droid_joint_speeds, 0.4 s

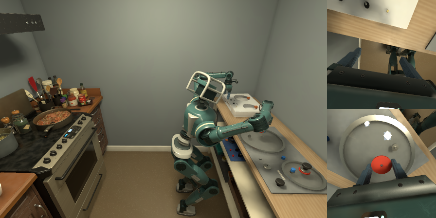R joints 127 24 -112 89 -56 85 4, 462 -86 114, 1 2 -100, -81 58 0, 55. L joints 2 122 22 106 128 -100 26, 334 374 191, 0 0 -100, 0 -100 0, 110. Torso joints 266. Base. Camera -205 -1144 857, -5 88 -47, 100 4 -2

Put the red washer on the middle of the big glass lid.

[-0.04, -0.20, 0.02, -0.22, 0.04, 0.06, -0.01, 0.56, 0.00, 0.00, 0.00, 0.00, 0.00, 0.00, 0.00, 0.00, 0.000, 0.000, 0.000, 0.000]
